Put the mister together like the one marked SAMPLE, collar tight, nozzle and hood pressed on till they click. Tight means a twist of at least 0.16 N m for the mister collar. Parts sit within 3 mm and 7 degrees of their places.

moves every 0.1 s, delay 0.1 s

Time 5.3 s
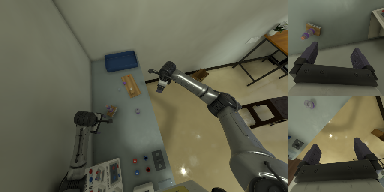C564 R531659347493600505532498595094e596616291 L427675281504600503480503402094e417655203

hold
B502500499
B509500496
B518500492
B528500488
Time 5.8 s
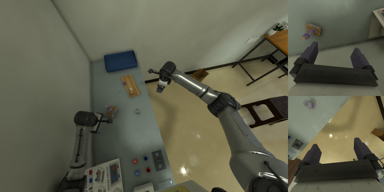C565 R531659347493600505532498595094e596616291 L427675282504600503480503402094e417654203

B537501484
B545502480
B552502476
B558503474
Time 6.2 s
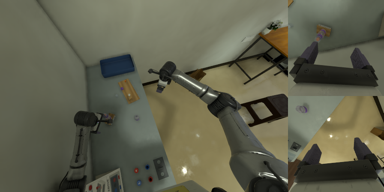C564 R533658352493600505532498595094e598615294 L429674286504600503481503402094e420654205

B563505472
B567507470
B570508469
B571509468
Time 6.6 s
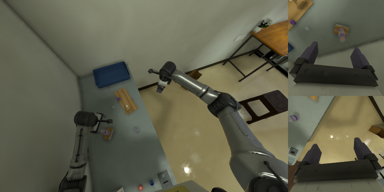C564 R532658353493600505532498595094e597615295 L428674288504600503480503402094e419654205

B571511468
B569514469
B566515470
B563514471
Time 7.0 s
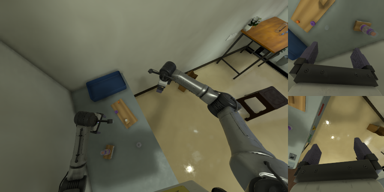C563 R531660353493600505533497594094e596618295 L426677289504600503479503402094e418656206

B558514473
B551515476
B544514480
B537512483
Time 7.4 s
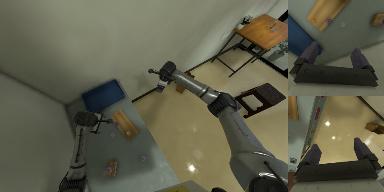C564 R525657348493600505532498595094e591614291 L422673283504600503480503402094e413653202

B528509486
B519507490
B511504495
hold
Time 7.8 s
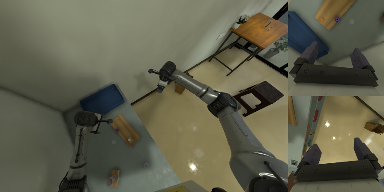C564 R530659350493600505532498595094e596617294 L427676284504600503481503402094e418655205

hold
hold
hold
hold
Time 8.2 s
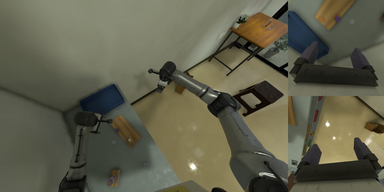C564 R531659350493600505531498595094e596616295 L427676284504600503481503402094e418655205

hold
hold
R498506485500499504500 L512508495504490498460
R497512470500498508500 L524517489508480495460
R498519456500497511500 L537525481510472491460
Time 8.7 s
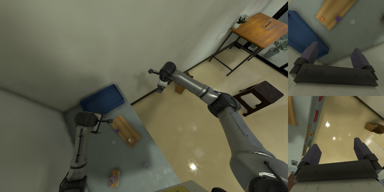C564 R530660348491599505531498595094e597617293 L428676284505600505486506401094e420656203

R496520452500497514500 L540527481512468488460
R494520450501497515500 L542528481512466486461
R495520448501497514500 L542529480511466485500
R494520448501496514500 L542528481511467483500e564492452
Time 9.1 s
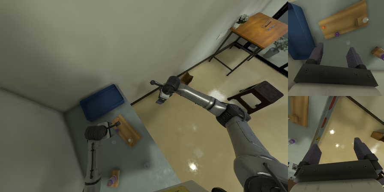C564 R528668329473596505527503596094e609624281 L445687276514596525532520407063e443661185

R494520449501496515500 L541529481510468481500
R494520449501497515500 L539531481509469478500
R495520448501497515500 L538531482509471478500e545481467
R495520448501497515500 L531528486507476480500e522486474
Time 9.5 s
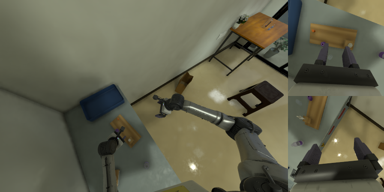C564 R526676307453588505521506598094e619629266 L462700268523586547575515436042e469656167

R495520448501497514500 L522522489505482484500e506492482
R495519449502497514500 L511512495503490491500e499496490
R495519450502497515500 L504504498501497497500
R495519449502497515500
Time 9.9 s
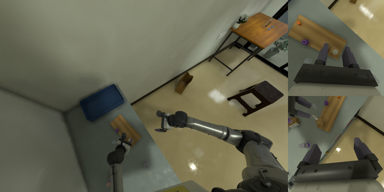C564 R524685285436577504515507599094e627631251 L471709263526576560591501459042e475652159

R495520449502497514500
R496519448503498514500
R496519449503498515500
R495518448502498515500
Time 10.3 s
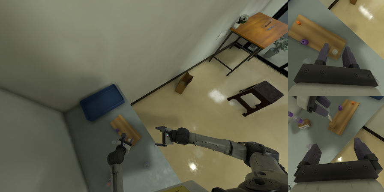C564 R522693264421561504510506599094e630633238 L471709263527576560591500459042e474652158

R495519450502498514500
R496519450503498514500
R497519451503498514500e483510519
R497518450503498515500e480517504
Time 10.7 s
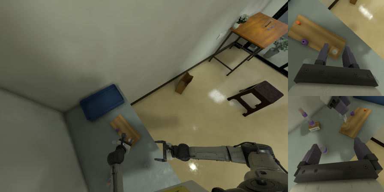C564 R520701242410543504506504600094e628633242 L471709263527576560591500459042e474652158

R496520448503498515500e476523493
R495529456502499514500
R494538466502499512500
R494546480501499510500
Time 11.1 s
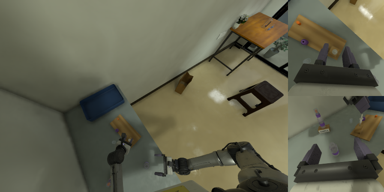C564 R519711222403523503503501600094e618642241 L472709263527576560591500459042e474652158

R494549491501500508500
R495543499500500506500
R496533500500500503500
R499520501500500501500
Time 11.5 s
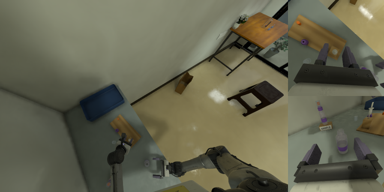C564 R516729216400510503503500600094e598654236 L471709263527576560591500459042e475652158

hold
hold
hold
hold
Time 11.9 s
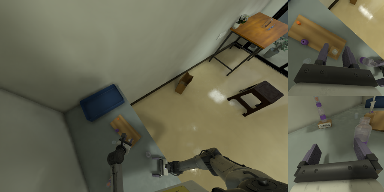C564 R516734216400508503503500600094e592657234 L472709263527576560591500459042e474652158

hold
R510497507
R521494516
R531492526
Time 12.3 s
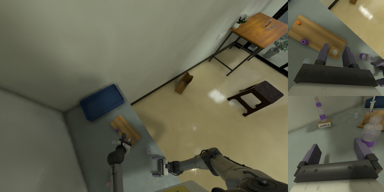C564 R517734217400509503503500600094e594656235 L471709263527576560591500459042e474652158

R529492531
R511497535
R491502537
R480505532
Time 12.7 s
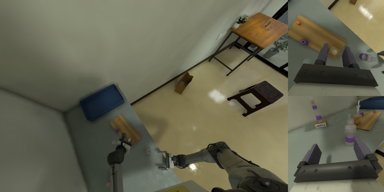C564 R527731229400509503503500600094e601652242 L472709263527576560591500459042e474652158

R482505522
R490503510
R497501503
hold
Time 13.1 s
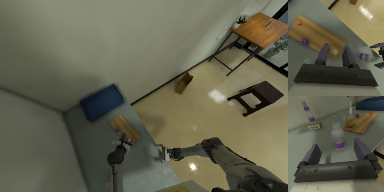C564 R520733239400509503503500600094e595653247 L471709263527576560591500459042e474652158

hold
R489502504 L503507503500501500482
R479503507500500500462 L505513505
R474503507 L503514504
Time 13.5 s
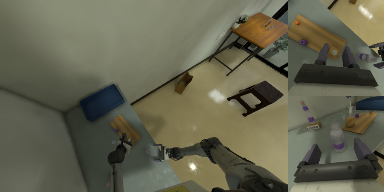C564 R518734240400509503503500600094e594653247 L473711264527576559591500458042e474652159

R478502504 L501512502
R481502501 L501513499
R483501501 L500512500
R489500500 L499507500
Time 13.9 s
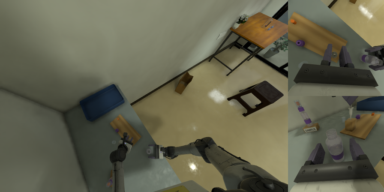C564 R508734242400509503503500600067e587655247 L473716265527576559591500458024e474653161

hold
hold
R501500500500500500460 L500500500500500500476
R500500501500500500460 L500500500
R500500500500500500460
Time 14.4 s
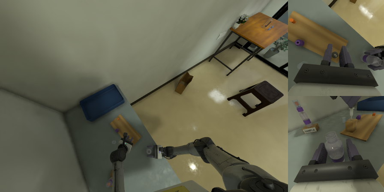C564 R507734242400509503503500600056e585656247 L473717265527576559591500458024e473654162

R500500500
R500500500500500500460
R500500500500500500460
hold
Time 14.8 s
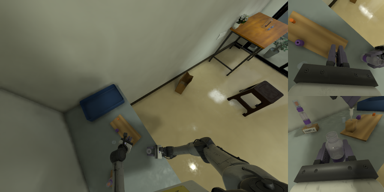C564 R507734242400509503503500600038e585656247 L473718265527576559591500458005e473654162

hold
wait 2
L500488500
L500475500
L500468500
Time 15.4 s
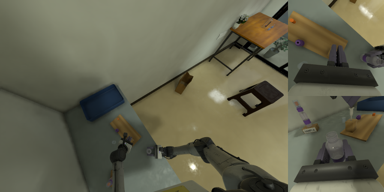C564 R507734242400509503503500600038e585656247 L473716265527576559591500458004e474653161

L500467500500501500500e495498491
L501462500500503500500e485500490
L504460498500505500500e489500492
L519466491499509500500e498497490
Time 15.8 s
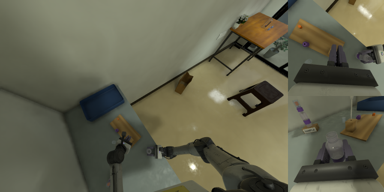C564 R507734242400509503503500600038e585656247 L473701265528576559590500457004e473652158

L534476483499513500500e502494487
L544487478499516500500e503492485
L546495476500516500500e502492486
L547498476500516500500e502492486
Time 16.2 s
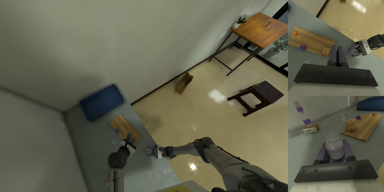C564 R507734242400509503503500600038e585656247 L485690259537577552582500442004e473650153

L546499476500516500500e502493488
L543500478501514499500e501494491
L537502481501512499500
L528507486500507499500
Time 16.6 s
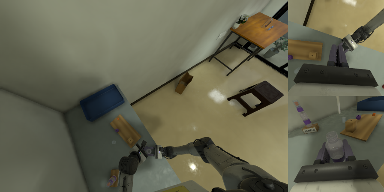C564 R507734242400509503503500600038e585656247 L504690249548576544567501426004e474647148

L519510490500503499500
L510507495
hold
hold
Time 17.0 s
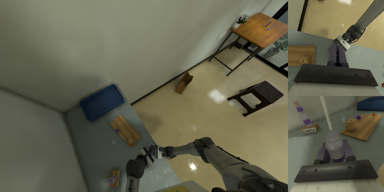C564 R507734242400509503503500600038e585656247 L513693244551576541562501421004e476645146

hold
L499511499
L499523499
L500532499
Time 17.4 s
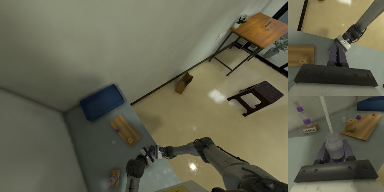C564 R507734242400509503503500600038e585656247 L513696244551576540562500421004e475646146

L500534499
L500531499e490508508
L499526500
L499521500
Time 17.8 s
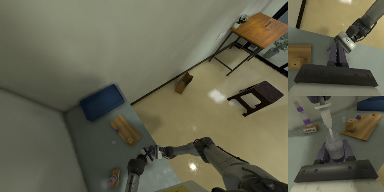C564 R507734242400509503503500600038e585656247 L513709244551576541562501421004e472648149

L500518500
L500517500
L500515500
L500509500
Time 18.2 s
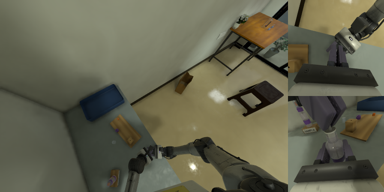C564 R507734242400509503503500600038e586656247 L513717244551576541562500421004e470650152

hold
hold
L500502499500500500524
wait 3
L500501500
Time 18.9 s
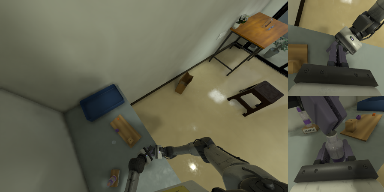C564 R507734242400509503503500600038e586656247 L513718244551576541562500421008e470651153

hold
hold
hold
L500497500
